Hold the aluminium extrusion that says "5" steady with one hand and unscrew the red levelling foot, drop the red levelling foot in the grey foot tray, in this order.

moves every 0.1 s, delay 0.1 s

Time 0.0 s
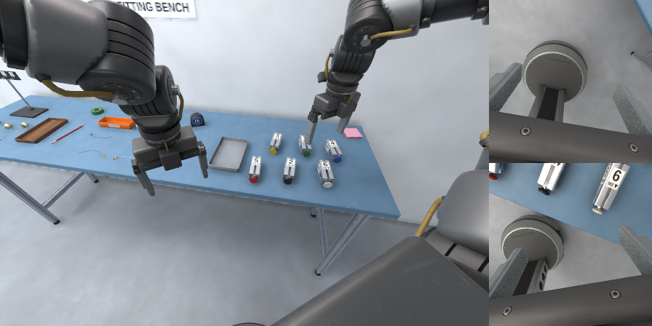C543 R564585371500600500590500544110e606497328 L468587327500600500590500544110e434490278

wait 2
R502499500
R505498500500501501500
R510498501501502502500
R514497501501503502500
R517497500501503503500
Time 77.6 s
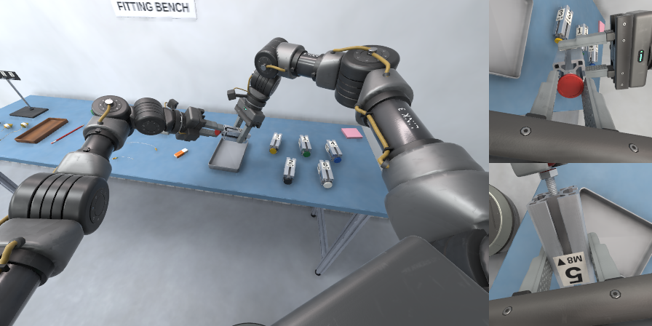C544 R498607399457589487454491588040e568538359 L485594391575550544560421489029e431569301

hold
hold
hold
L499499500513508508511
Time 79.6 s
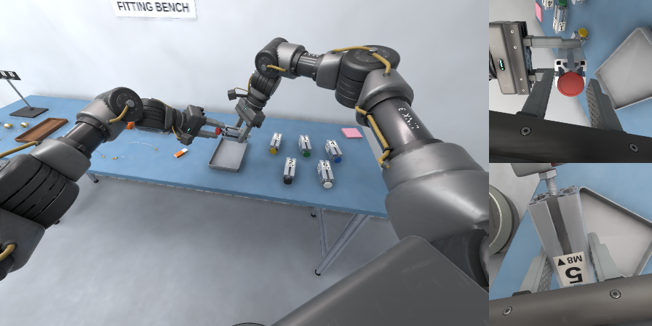C544 R498607399457589487454491589040e568538359 L485594391575550543437574524040e419561299

L500499499550533528500
L499499499550533528500
L500499500549532528500
L500500500550533528500
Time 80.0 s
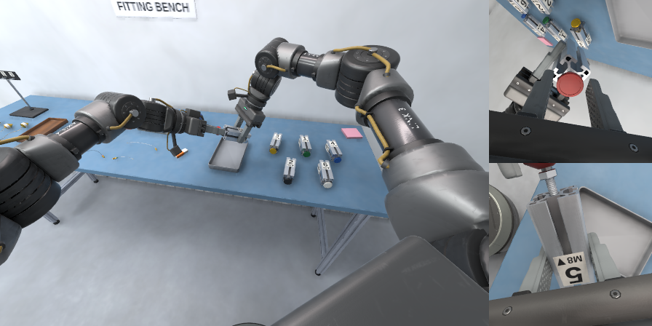C544 R498607399457589487454491589040e569538359 L485594391575550543445510583040e416556298

L500500500548532527500
L499500499543529525500e497491500
L500499499533522519483
L500499500509506505500
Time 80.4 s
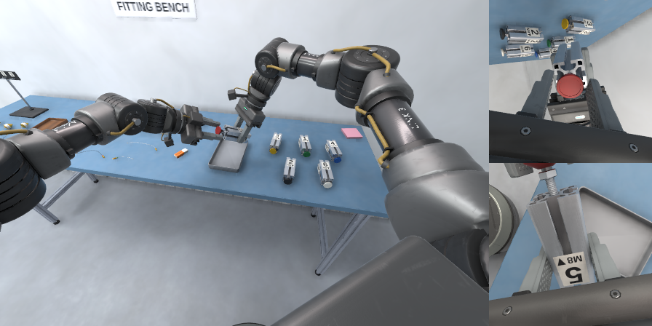C544 R498607399457589487454491589040e568538359 L485594391575550543487447584040e414552298

L500499500484489490500
L500500499464476479500
L500500500455469474500
L500500500451467472500
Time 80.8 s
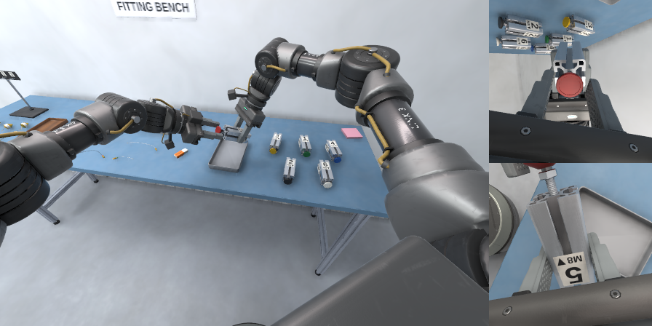C544 R498607399457589487454491589040e568538359 L485594391575550544458486589040e415555298

L500499499450467472500
L500499499451468472500
L500500500451467472500
L500500500451467472500
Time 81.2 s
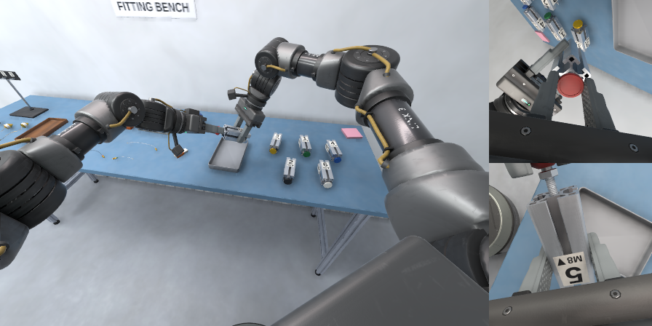C544 R498607399457589487455491589040e568538359 L485594391575550544434558547029e418560299

L499500500451467472493
L499500500451467472504
L499499499451467472500
L499499499451467472500
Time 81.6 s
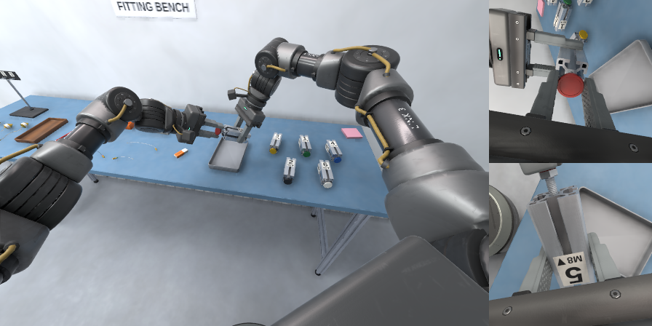C544 R498607399457589487455491589040e568538359 L485594391575550544460586469029e422564300

L499499499451467472500
L499499500451467471500
L499499499451467472500
L499499499451468472500
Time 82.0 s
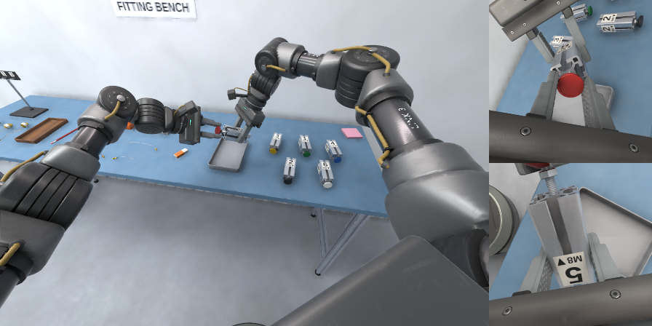C544 R498607399457589487454491589040e568538359 L485594391575550544517550415029e426566300

L499499499450467471500
L499499499450467471500
L498499499451468472500
L498498499451467472500
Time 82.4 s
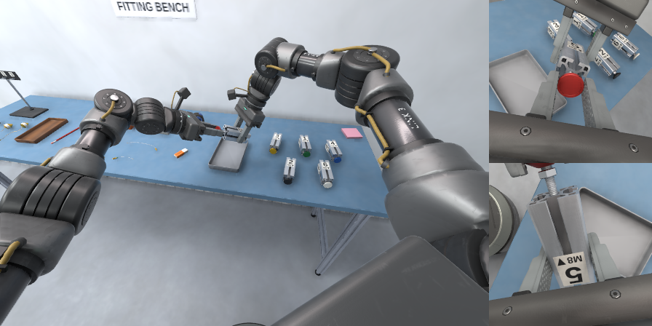C544 R498607399457589487454491589040e568538359 L485594391575550543560475424029e429567301

L498498499452468472500
L498498499457471475500
L498499499464476479500
L498499499479486488500
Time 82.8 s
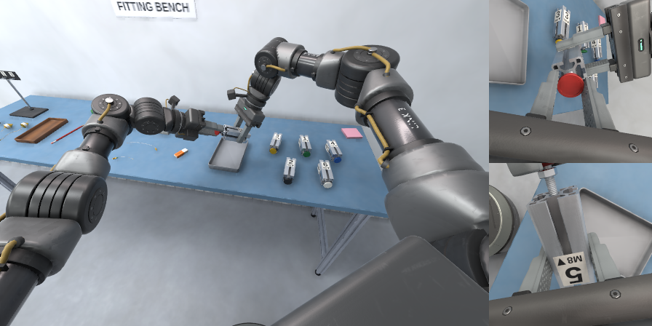C544 R498607399457589487454491588040e568538359 L485593390575550543562424481029e431569301

hold
hold
hold
L499498500513508508511
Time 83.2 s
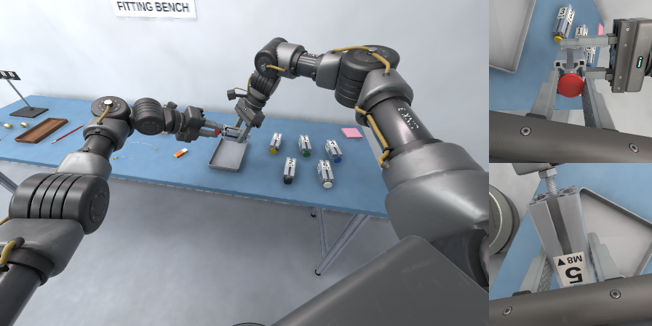C544 R498607399457589487454491588040e568538359 L485594390575550543559420490029e431569301

L499499500526517515500
L500499500539526522500
L501499500546531526500
L501500500549532528500
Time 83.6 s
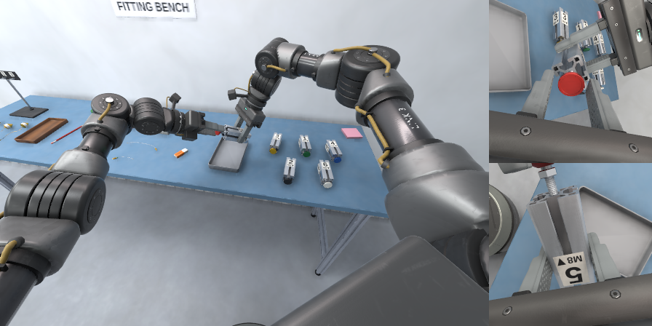C544 R498607399457589487455491589040e569538359 L485594391575550543565453441040e430568301

L501500500550533528500
L500500500550533529500
L500499500549532528500
L500500500549532528500
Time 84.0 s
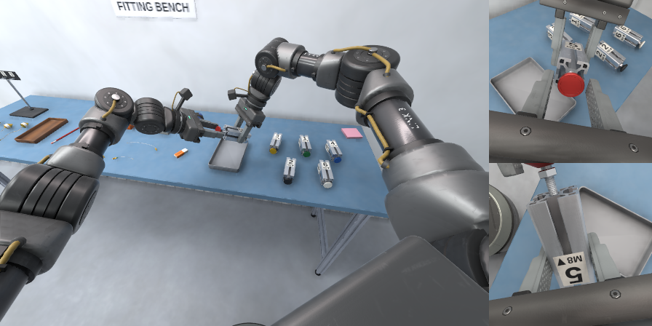C544 R498607399457589487455491589040e568538359 L485594391575550543534528410040e427566301

L500500500550533528500
L500499500550533529500
L500499499549533528500
L500499499550533529500
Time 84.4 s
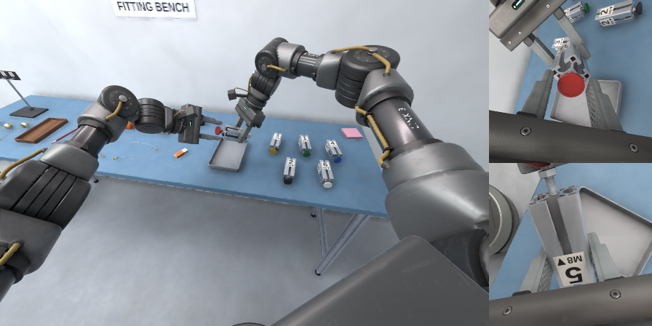C544 R498607399457589487454491589040e568538359 L485594391575550543476581447040e423564300

L500499499550533528500
L499500499549532528500
L499500500550533528500
L500500500549532528500
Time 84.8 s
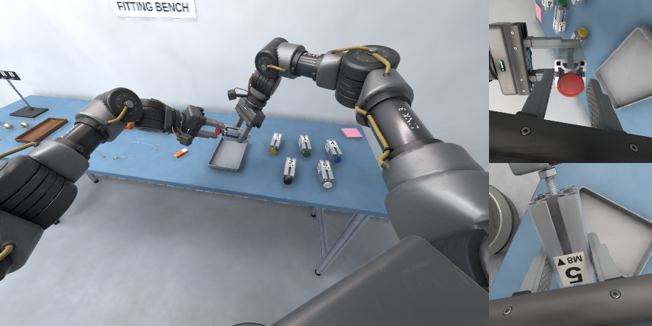C544 R498607399457589487454491589040e569538359 L485594391575550543437574524040e419561299

L501500500550533528500
L500499500549533528500
L499499499549533528500e494490499
L500499499549532528500
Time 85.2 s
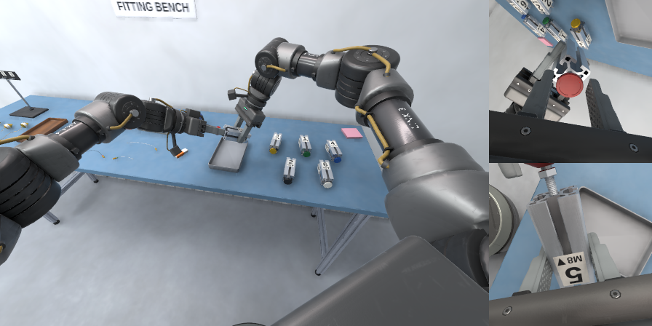C544 R498607399457589487454491589040e568538359 L485594391575550543445510583040e416556298

L500499499549532527500
L499499500543528524500
L499500500533522519483
L500500499509506505500
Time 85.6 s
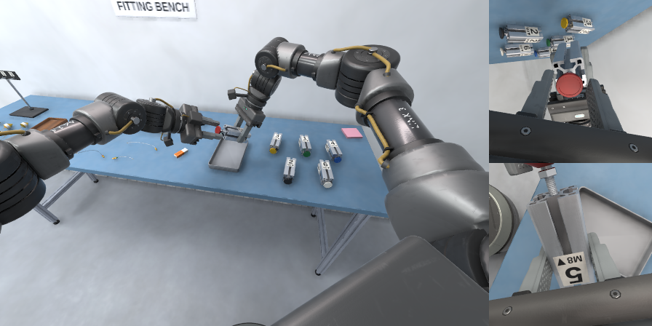C544 R498607399457589487454491589040e568538359 L485593391575550544482451586040e414553298

L501499499484489491500
L500500500464476479500
L500499500455470474500
L500500500451468472500
